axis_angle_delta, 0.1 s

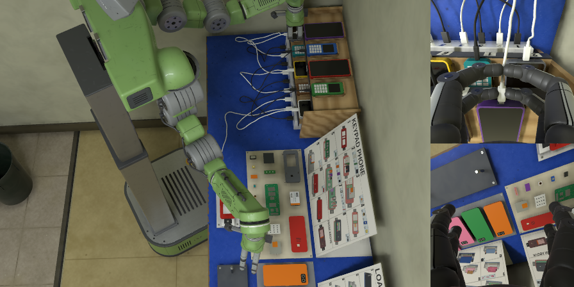R 98 -601 1007, 0 0 -100, 70 71 0, 126, tips 18 -74 147, 18 74 147, -18 74 147, -18 -74 147. L 674 85 960, 4 -2 -100, 46 89 0, 0, tips 18 7 130, 18 -6 130, -18 -12 130, -18 11 130. Base. Camera -124 -968 2527, 17 44 -88, 88 -47 -6

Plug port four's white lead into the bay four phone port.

right position: 0.0 0.0 0.0; index: 0.0 0.0 0.0; middle: 0.0 0.0 0.0; ring: 0.0 0.0 0.0
left position: -0.1 0.0 0.0; rotation: 0.18 -0.30 -0.94 0.1; thumb: 0.0 -1.3 -0.9; index: 0.0 1.9 -1.3; middle: 0.0 1.8 -1.1; ring: 0.0 -1.8 -1.1
base: 0.0 0.0 0.0
